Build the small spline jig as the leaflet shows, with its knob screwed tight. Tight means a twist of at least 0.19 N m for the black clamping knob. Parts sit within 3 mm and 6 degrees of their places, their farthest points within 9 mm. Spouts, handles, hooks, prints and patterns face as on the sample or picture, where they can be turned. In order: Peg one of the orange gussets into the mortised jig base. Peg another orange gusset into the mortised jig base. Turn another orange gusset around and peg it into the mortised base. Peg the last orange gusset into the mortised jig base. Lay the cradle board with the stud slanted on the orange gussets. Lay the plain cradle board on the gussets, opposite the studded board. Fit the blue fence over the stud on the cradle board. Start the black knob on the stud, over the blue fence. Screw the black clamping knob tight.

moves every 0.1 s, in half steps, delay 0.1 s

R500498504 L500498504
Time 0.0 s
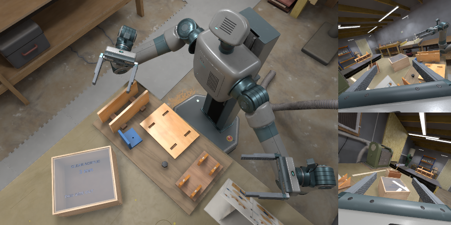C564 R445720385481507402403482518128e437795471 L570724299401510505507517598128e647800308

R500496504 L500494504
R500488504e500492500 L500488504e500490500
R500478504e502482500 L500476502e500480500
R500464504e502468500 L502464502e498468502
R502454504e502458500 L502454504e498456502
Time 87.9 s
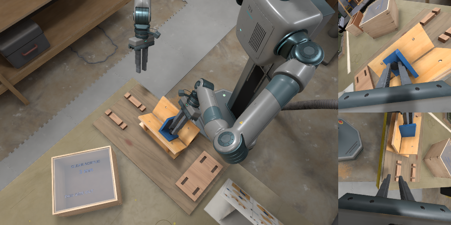C564 R470766438493587451435459436029e487671547 L510787364449571451474541587025e558705321

L500498500427600431500e438400559
L500498500427600431500
L500498500427600431500
L500498500427600431500e443406589
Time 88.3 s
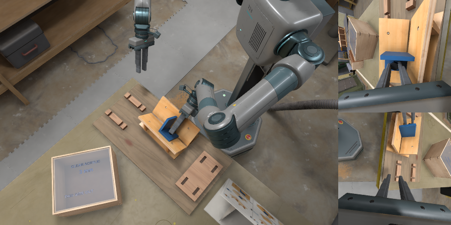C564 R471766438493587451435459436029e487671547 L510787364449571451544570556025e547687330

L500498500427600431500e449418590
L500498500427600431500e467444561
L500498500427600431500e484478531
L500498500427600433500e495496508
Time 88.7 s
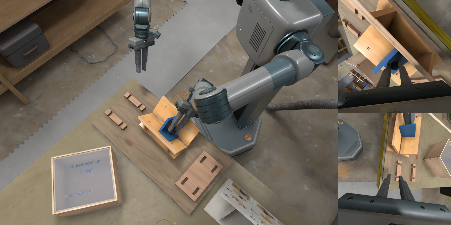C564 R470766438493587451435459436029e487671547 L510787364450571451585551488025e539673343

L500498500427600433500e498502500
L500498500427600433500e498504502
L500498500427602431500e500504500
L500498500427602431500e500504500
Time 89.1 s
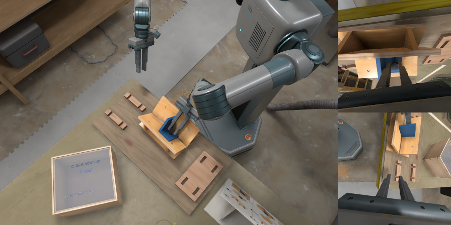C564 R470766438493587451435459436029e487671547 L510787364450571451574506433025e538672345

L500498502427602431500e500504498
L500498502427602433500e500506498
L500498502429602433500e500502500
L500498502429602431500e502506498
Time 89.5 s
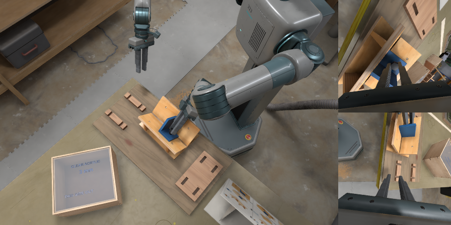C564 R470766438493587451435459436029e487671547 L510787364450571451507447416025e538672345

L502498500427602431500e500504500
L502498500427602431500e502506496
L502498500427602431500e500504500
L502498500440582444500e498500500
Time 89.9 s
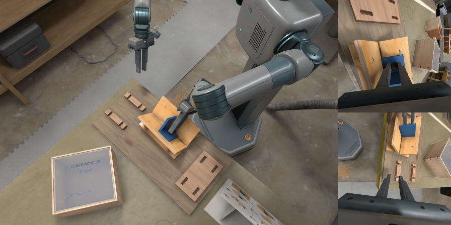C564 R470766438493587451435459436029e487671547 L510787364450571451447430452025e538672345

L502498500463552467500
hold
L502498500496506496500
hold
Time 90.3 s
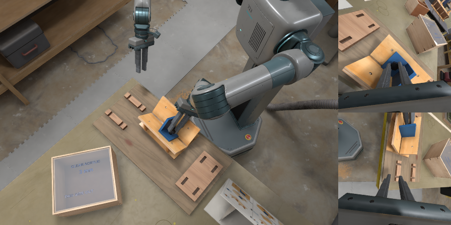C564 R470766438493587451435459436029e487671547 L510787364450571451417444504025e538672345

hold
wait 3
Le504508494
hold
hold
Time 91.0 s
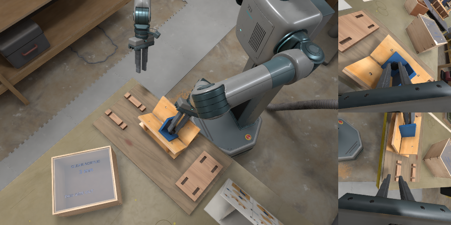C564 R470766438493587451435459436029e487671547 L510787364450571451417445505025e538672345

hold
L504500498500500502510
L504500498500500502509
L504500498
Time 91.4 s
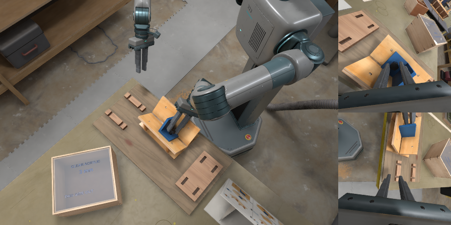C564 R470766438493587451435459436029e487671547 L510787364449571451417444505035e538673345

hold
L504496502504494504500
L511488507526466524500
L517480515552432548500
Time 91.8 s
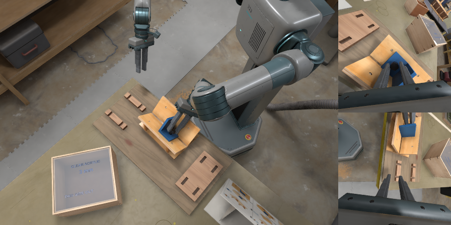C564 R470766438493587451435459436029e487671547 L510787364449571451418443502034e538673344

L517480513569406567500
L513484507576394572500
L506492502578392574500
L504496500578392574500
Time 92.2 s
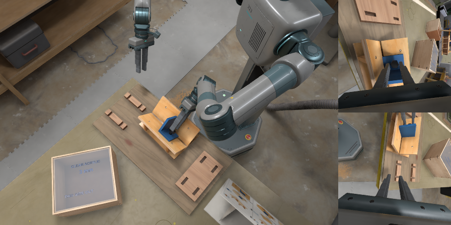C564 R470766438493587451435459436029e487671547 L512784366450571451458430442034e545684333

L502498500578392576500
L502498500578392576500
L502498500576392576500
L502498498576394576500
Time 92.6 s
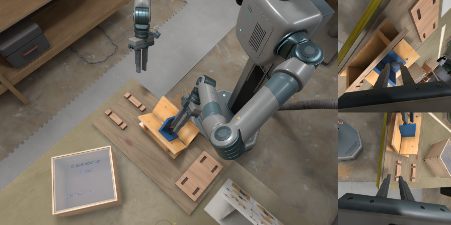C564 R470766438493587451435459436029e487671547 L512784366450572451533464413034e555702322

L502498498576394576500
L502498498578394576500
L502498500578394576500
L502498500576394574500
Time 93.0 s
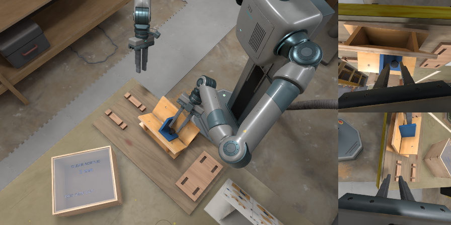C564 R470766438493587451435459436029e487671547 L512784366449571451583525450034e566720318

L502500500576394574500e553590510
L502500500574396573500e535560509
L502498498574396573500e516528505
L502498500572398573500e504508500
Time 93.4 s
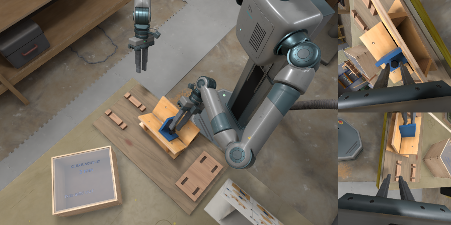C564 R470766438493587451435459436029e487671547 L512784366450571451571566524034e575735320

L502498500574398573500e500500500
L504498500574398573500e500498500
L504498500574398573500e500498500
L502498500574398571500e498498500
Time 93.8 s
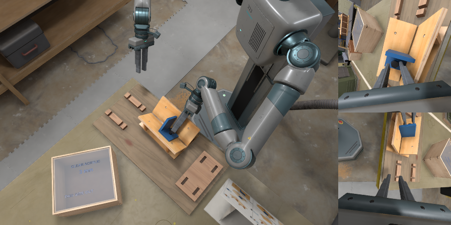C564 R470766438493587451435459436029e487671547 L512784366449571451518564574034e576737320

L502498500574398571500e498498500
L502498500576398570500e500498500
L502498500574396573500e500500500
L504500500574396573500e500500500
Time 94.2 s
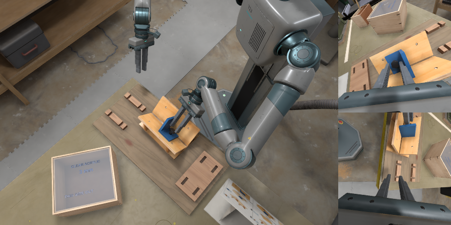C564 R470766438493587451435459436029e487671547 L512784366449571451449521583034e576736320

L504500502574398571500e498502502
L502500502572400571500e498500500
L502500500565410561500e498498500
L498502496543440541500
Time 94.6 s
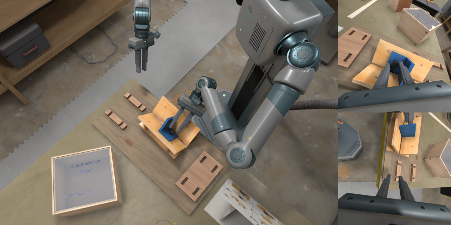C564 R470766438493587451435459436029e487671547 L512784366449571451414457527034e576737320

L496506494522470520500e500494496
L491514489
L489518487e497486492
L491514489
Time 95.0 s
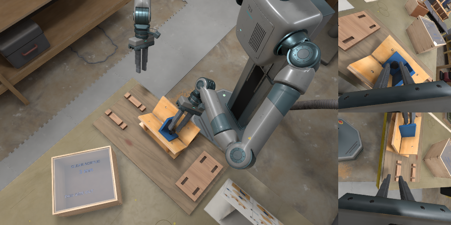C564 R470766438493587451435459436029e487671547 L511786365449571451418443503034e576736320

hold
hold
hold
L504498500500500500465
hold
